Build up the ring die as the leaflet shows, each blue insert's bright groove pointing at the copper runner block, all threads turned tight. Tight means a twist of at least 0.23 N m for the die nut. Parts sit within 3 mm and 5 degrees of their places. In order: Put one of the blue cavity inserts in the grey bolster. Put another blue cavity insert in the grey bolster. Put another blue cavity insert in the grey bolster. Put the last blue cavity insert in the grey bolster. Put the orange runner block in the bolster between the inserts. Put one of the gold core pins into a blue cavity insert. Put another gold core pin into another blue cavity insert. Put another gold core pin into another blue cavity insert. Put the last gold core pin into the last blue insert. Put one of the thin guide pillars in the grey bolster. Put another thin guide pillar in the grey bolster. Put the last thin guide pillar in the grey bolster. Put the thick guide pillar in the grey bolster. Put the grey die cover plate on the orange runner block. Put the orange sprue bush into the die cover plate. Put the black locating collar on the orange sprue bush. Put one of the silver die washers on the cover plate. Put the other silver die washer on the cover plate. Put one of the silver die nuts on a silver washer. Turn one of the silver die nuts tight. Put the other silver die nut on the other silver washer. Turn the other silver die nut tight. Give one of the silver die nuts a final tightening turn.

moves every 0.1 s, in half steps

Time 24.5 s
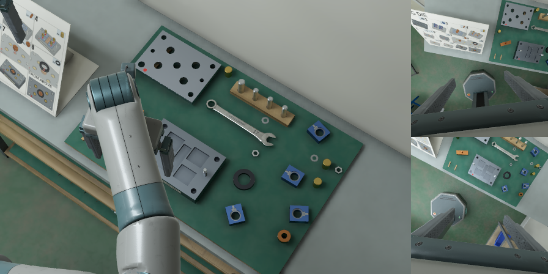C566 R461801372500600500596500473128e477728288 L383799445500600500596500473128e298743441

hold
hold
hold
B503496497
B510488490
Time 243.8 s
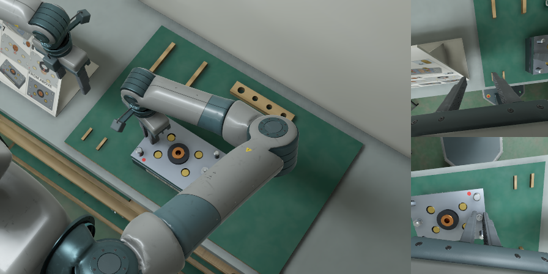C566 R458898428500600500444500583016e527812382 L410875455499600500582500443068e331793481

R499498498500648500500
R500498497500648500500
R500498497500648500500
R500498497500650500500
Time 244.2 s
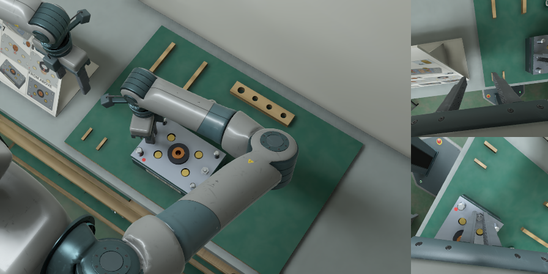C566 R458898428499600500527500596016e527820378 L410875455499600500582500443068e331793481

R500498497500650500500
R500498497500650500500
R500498497500648500500e484550480
R500498497500648500500
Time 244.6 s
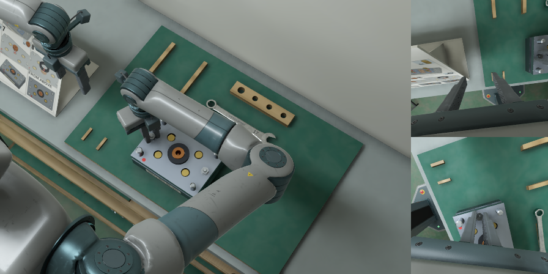C566 R458898428500600501591500541016e524830374 L410875455499600500582500443068e331793481

R500498497500648500500
R502498496500650500500
R502498496500650500500
R501498494500650500500e468558477
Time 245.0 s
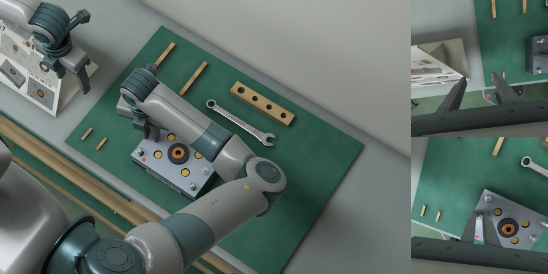C566 R458898428500600501590500456016e520839370 L410875455499600500582500443068e331793481

R499498496500648500500
R499498496500648500500
R499498496500648500500
R499498496500614500500
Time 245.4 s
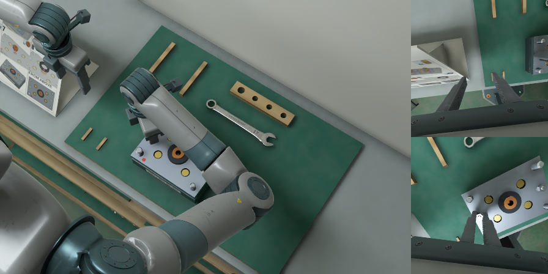C566 R458898428501600500535500406016e513850366 L410875455499600500582500443068e331793481

R499498496500568500500
hold
hold
hold
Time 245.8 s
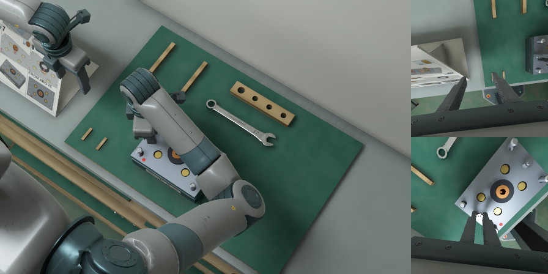C566 R458898428501600500495500400016e510854364 L410875455499600500582500443068e332793481

hold
R499498496500498500512
hold
hold
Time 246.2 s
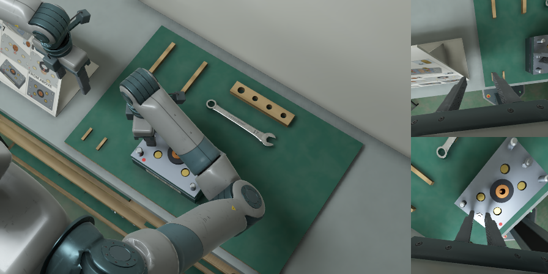C566 R458898427501600500495500400028e510854364 L410875455499600500582500443068e332793481

hold
R502498499500486500500
R500498500500442500500e526468512
R500498500501398502500
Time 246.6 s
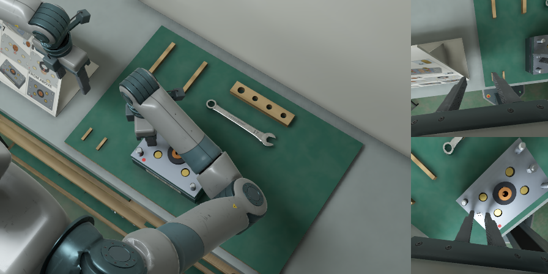C566 R458898428501600500514500401028e511852365 L410875455499600500582500443068e332793481

R502498499500366500500
R500498497500356500500
R500498497498352501500
R500498497498352501500e538434528
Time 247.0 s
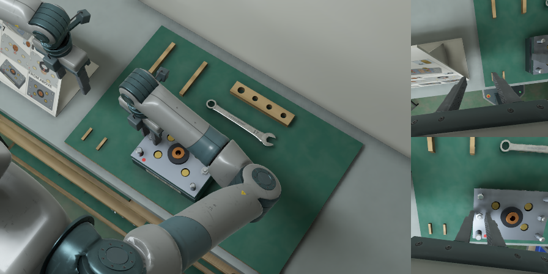C566 R458898428501600501576500435028e518842369 L410875455499600500582501443068e332793481

R499498498498352501500
R500496497500352503500
R499496496500352503500
R500498497501350502500
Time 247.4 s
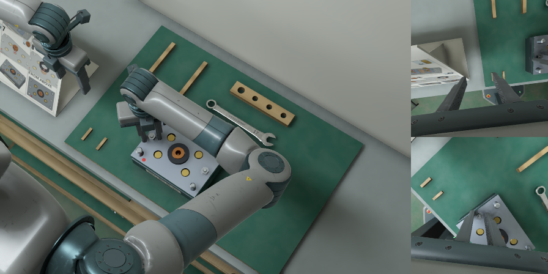C566 R458898428500600500599500516028e524832373 L410875455499600500582500443068e332793481

R500498497500350500500
R500498497500350500500
R500498497500352500500e512442527
R499498496500352500500
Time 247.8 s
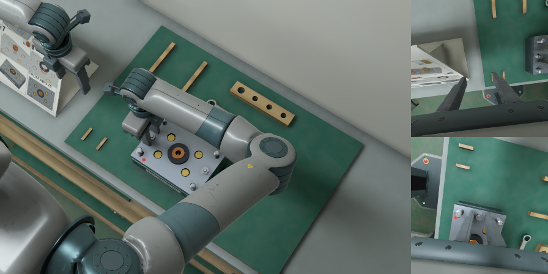C566 R458898428500600500541500591028e526823377 L410875455499600500582500443068e331793481

R499498496500352500500
R501498494498352501500
R502498496498352501500
R500496497501350502500
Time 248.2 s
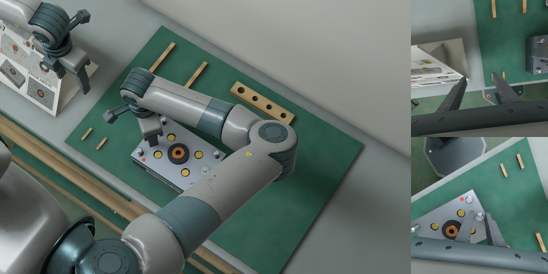C566 R458898427500600499457501590028e527814381 L410875455499600500582501443068e331793481

R500496497501350502500
R500498497501350502500
R503498497500352500500
R503498497500352500500e494454521
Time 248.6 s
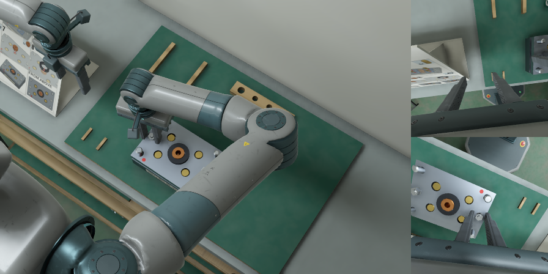C566 R458898427500600500403500525028e527807385 L410875455499600500582501443068e331793481

R502498496500352500500
R502498499500366500500
R500498497498408501500
hold
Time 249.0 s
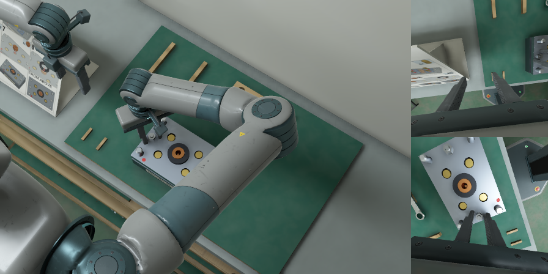C566 R458898427501600500408500460028e526800388 L410875455499600500582500443068e332793481

hold
hold
hold
R500498497500500500480
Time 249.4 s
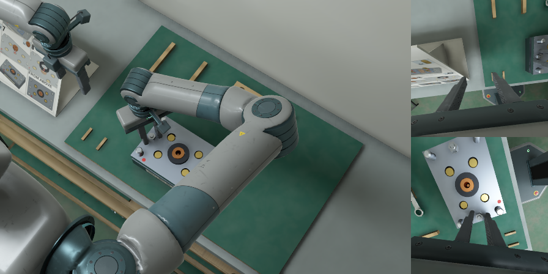C566 R458898427500600499411500454028e526799388 L410875455499600500582500443068e332793481

hold
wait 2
R500498497500502500500
R499498496500532500500
R499498496500576500500
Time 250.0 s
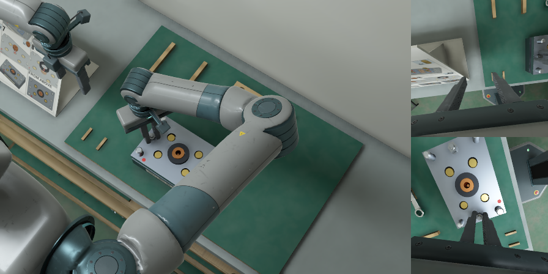C566 R458898427500600499409500458016e526800388 L410875455499600500582500443068e331793481

R499498496502614499500
R499498496502632499500
R499498496502638499500e504538483
R497498497500640500500
